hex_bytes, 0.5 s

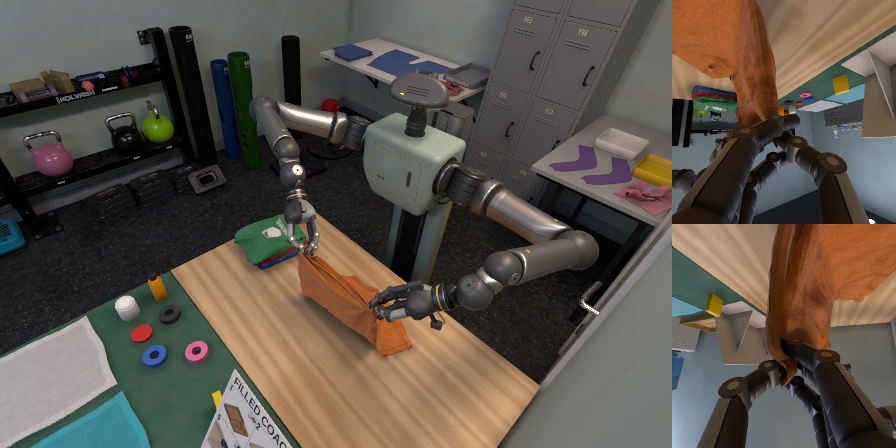R -60 776 764, 21 56 -80, 94 12 33, 0, tips 0 -3 143, 23 -5 143, 0 12 150, -23 -6 143. L 132 773 567, -81 55 21, -33 -13 -94, 0, tips 0 1 143, 23 8 143, 0 -15 151, -23 8 143. Base. Camera 1824, 2 66 75, 100 -3 0

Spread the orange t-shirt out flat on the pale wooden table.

94A65C9F980C7E88BAFFF80080080080080080080080080080080080095898E9FB7B980F70EFFF800800800800800800800800800800800800800800800
